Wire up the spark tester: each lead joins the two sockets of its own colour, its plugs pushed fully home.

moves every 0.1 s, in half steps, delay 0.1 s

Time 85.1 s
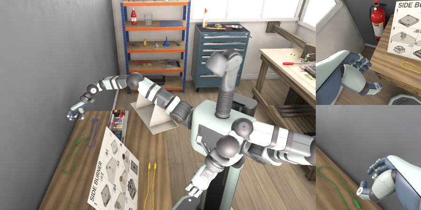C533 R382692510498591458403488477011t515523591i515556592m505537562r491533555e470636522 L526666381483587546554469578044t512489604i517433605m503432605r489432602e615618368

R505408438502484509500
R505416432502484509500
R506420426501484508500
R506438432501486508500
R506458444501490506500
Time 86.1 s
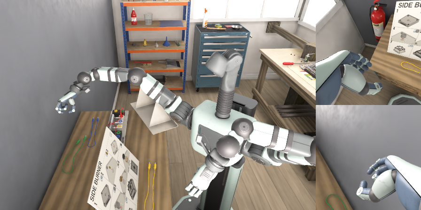C533 R383664485497591459411479459011t515523591i515556592m505537562r491533555e473626513 L526666381483587546554469578044t512489604i517433605m503432605r489432602e615618369

hold
B499499498
B496496491
B491491480
B485485469
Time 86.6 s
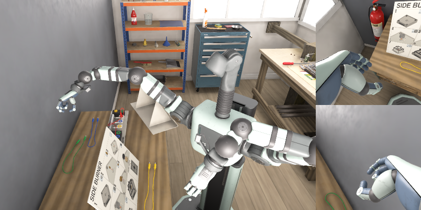C533 R383663489496591459411479460011t515523591i515556592m505537562r491533555e473626515 L524666382483587547556469577044t512489604i517433605m503432605r489432602e614618369

B480480459
B475476449
B471473441
B468470434
B465468428
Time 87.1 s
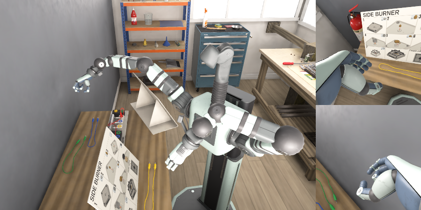C533 R390664544489591460405479478011t515523591i515556592m505537562r491533555e483625548 L509666413492587549569469566044t512489604i517433605m503432605r489432602e597618381

B463467425
B461465422
B462465422
B462465422
B464467426
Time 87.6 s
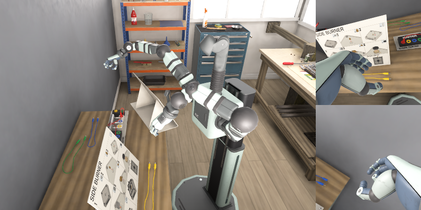C533 R422664624478591465402479506011t515523591i515556592m505537562r491533555e511625600 L498666464507587549585469543044t512489604i517433605m503432605r489432602e573618407

B465468429
B468471435
B472474443
B476478451
B482482461
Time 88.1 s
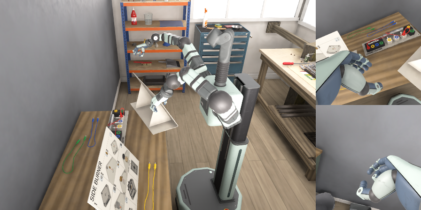C533 R466664681470591471407479530011t515523591i515556592m505537562r491533555e548625638 L501666508519587546593469521044t512489604i517433605m503432605r489432602e558619436

B487487471
B492491482
B497496493
hold
hold
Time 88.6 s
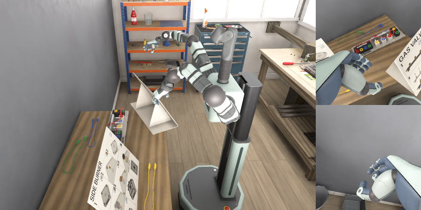C533 R482664697468591474409479537011t515523591i515556592m505537562r491533555e563625649 L503666521522587544594469514044t512489604i517433605m503432605r489432602e555619447

hold
hold
hold
hold
hold
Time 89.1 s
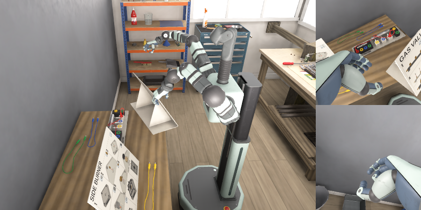C533 R482664697468591474409479537011t515523591i515556592m505537562r491533555e563626649 L503666521522587544594469514044t512489604i517433605m503432605r489432602e555618447

hold
hold
hold
Lt500503501i500496501m500504499r500501500
Lt500509501i498489501m500515491r500511497
Lt500516501i497483500m501526477r501526483
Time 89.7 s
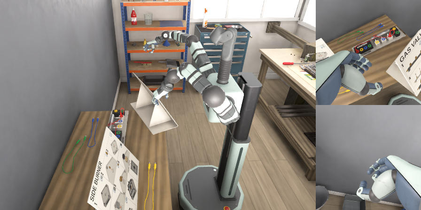C533 R482664696468591474409479537011t515523591i515556592m505537562r491533555e563626649 L503666521522587544594469514044t512489604i517432605m503433605r489432602e555618447

Lt500518499i496483498m502525465r502532463
Lm502514470r502521460
Lm501505482r501508473
Lm500501493
Lm500501497r500500496
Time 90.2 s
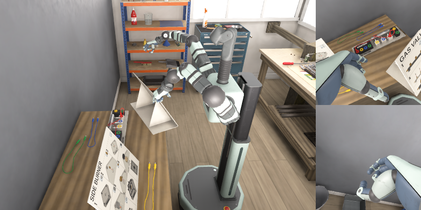C533 R482664696468591474409479537011t515523591i515556592m505537562r491533555e563626649 L503666521522587544594469514059t512509604i513411604m505463566r491466560e555618447

L501500494t500495501i500502500m500500498
L496508478500502503500t501492500i500505502
L490518456501504504500t500489495i499507500
L482526431500504507500t500489490i500509496
L476528411500504507500t500489488i500510491
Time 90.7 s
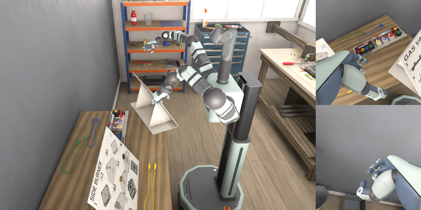C533 R482664697468591474409479537011t515523591i515556592m505537562r491533555e563626649 L502668516521587544595471512049t513501603i513416605m505463562r491466556e556621444

L474528405500506507500t500490491i500510488
L471528404500506510500t500490495i500509491
L474530407500506510500t501490498i501509495
L474534407499504508500t501494499i501510498
L475544412499504508500t501494499i501509499
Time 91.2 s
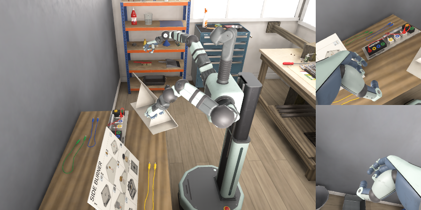C533 R482664696468591474409479537011t515523591i515556592m505537562r491533555e563626649 L494676492517589543597478507024t513485591i513433592m505463562r491466556e562633430

L475552416500506510500t501494500
L477562422500506510500i501505500
L481570430499506508500t499504500i500502500
L483578440499506508500t499505500
L485584449500506510500t500501500i500501500
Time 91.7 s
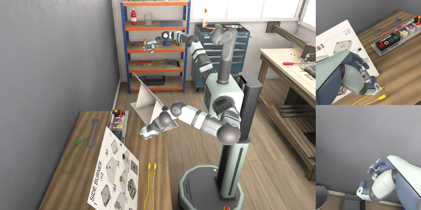C533 R482664696468591474409479537011t515523591i515556592m505537562r491533555e563626649 L487692470512590542599485502012t514478591i514443591m505463562r491466556e567647421

L487588455500504510500t501497500
L490592460500504507500t501495500
L492594469500506507500t500497499i500504499r500500499
L492594476500506510500t500499500i500501500r501500500
L497586485500504510500t500500499i500501499
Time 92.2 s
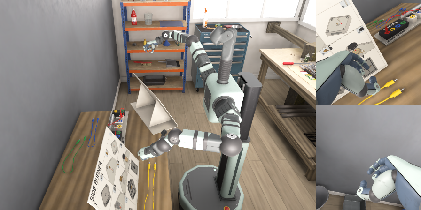C533 R482664696468591474409479537011t515523591i515556592m505537562r491533555e563626649 L483717458508591541600492497011t514477591i514445591m505463562r491466556e570659418

L498572494500504510500t500499500i500499500e496524498
L501554502500504507500e493518500
L502536506501502504500i500499501r499500500e493510500
L502518506500502503500e491508502
Lt500501500e496502501
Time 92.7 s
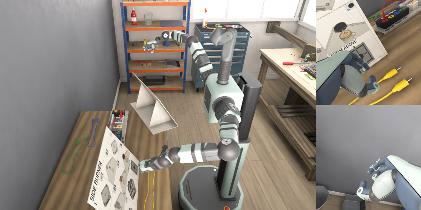C533 R482663696468591474409479537011t515523591i515556592m505537562r491533555e563626649 L482735457503591541600499493009t514476590i515445591m505463562r492466556e568664418

hold
hold
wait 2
L502498499
L500498500
hold
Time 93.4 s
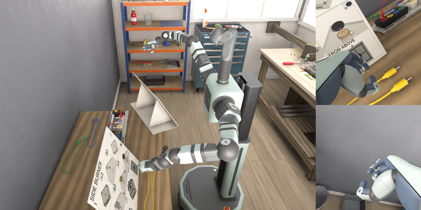C533 R482664696468591474409479537011t515523591i515556592m505537562r491533555e563626649 L482736457503591541600500492010t514477590i515445592m505463562r491466556e568665418

L502498499
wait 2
L516512508500494500500
L526526515500490500500
L521532515
L507528510
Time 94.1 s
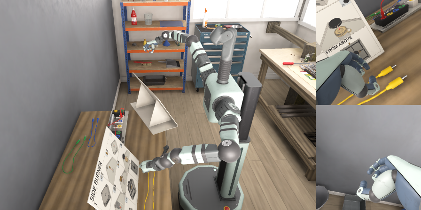C533 R482664696468591474409479537011t515523591i515556592m505537562r491533555e563626649 L485739459502591541600500496010t514477590i515445592m505463562r491466556e570666417

L502528506
L501522502
L502512499
hold
hold
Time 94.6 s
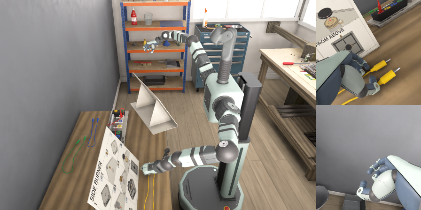C533 R482664696468591474409479537011t515523591i515556592m505537562r491533555e563626649 L485745460501591541600500497011t515477590i515445592m505463562r491466556e568667418

hold
hold
L500504507t500499501i500501500
L499504516t500496500i500504500
L499504516t500495500i500505500
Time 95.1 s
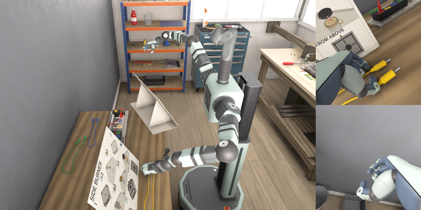C533 R482664696468591474409479537011t515523591i515556592m505537562r491533555e563626649 L485745461501591541600500497010t515477590i515445592m505463562r491466556e567667418

L500504510i500505500
Li501505501
Li501505501
L503496500t500498501i501505500
L504486499t500497501i500505500
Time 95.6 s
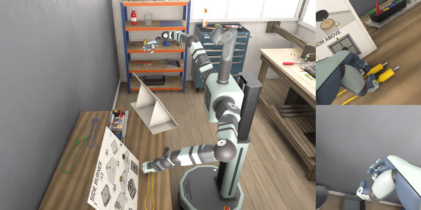C533 R482664696468591474409479537011t515523591i515556592m505537562r491533555e563626649 L484745463501591541600500497002t515472590i516452592m505463562r491466556e566666418

L503464500t500498499i500503498
L503442500t501493496i501507495m500500498r500500498
L504428499t501489494i502511493m500500497
L503424500t501488494i502511493r500500497
L498434501i502512493m500500497
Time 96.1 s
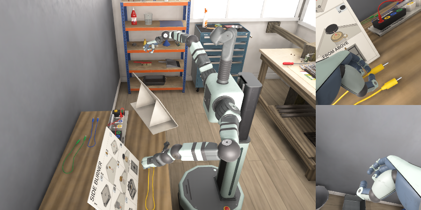C533 R482664696468591474409479537011t515523591i515556592m505537562r491533555e563626649 L485734463501591541600500497000t515472591i516455592m505463561r491466554e570665417

L498454504t502487493i502513492r500500498
L498476504500500500500m500500497r500500498
L500490500t502486492i502513491r500500498
Lm500500497r500500498
Lr500499498
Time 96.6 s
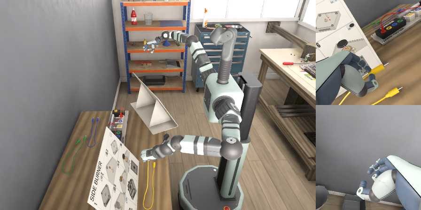C533 R482664696468591474409479537011t515523591i515556592m505537562r491533555e563626649 L484723464501591541600500497000t515472591i516455592m505463557r491466551e571662417

L502500499m500500498r500499498
hold
Lm500499498r500499498
L502502499
hold
hold
